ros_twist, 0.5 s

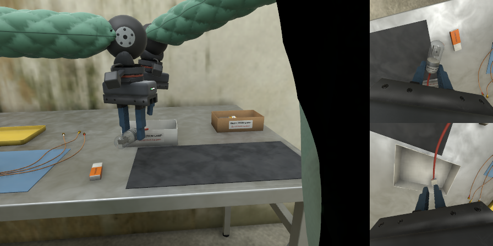R 861 -250 868, 1 15 -99, -42 90 13, 14. L 685 -219 859, 0 0 -100, 49 87 0, 29. Camera 176 -256 1033, 94 -16 -29, -17 -99 -2

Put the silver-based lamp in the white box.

right_twist: {linear: {x: 0.002, y: -0.135, z: -0.001}, angular: {x: 0.75, y: -0.07, z: 0.00}}
right_gripper: {position: 0.000}
left_twist: {linear: {x: -0.001, y: 0.001, z: 0.000}, angular: {x: 0.00, y: 0.00, z: 0.00}}
left_gripper: {position: 0.000}
